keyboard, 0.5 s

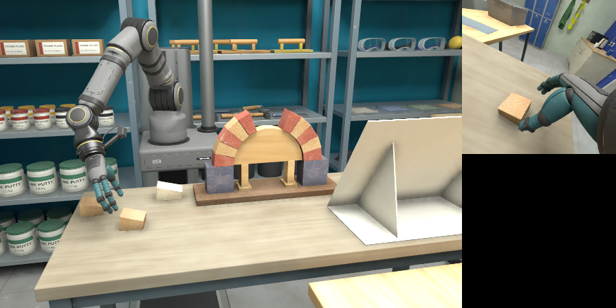R -273 352 774, 39 92 4, 9 0 -100, 70, tips 13 -2 105, 18 80 105, 4 81 105. Base. Camera 423, 0 30 95, 100 1 0

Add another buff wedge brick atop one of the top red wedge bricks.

> d1 f1 w1
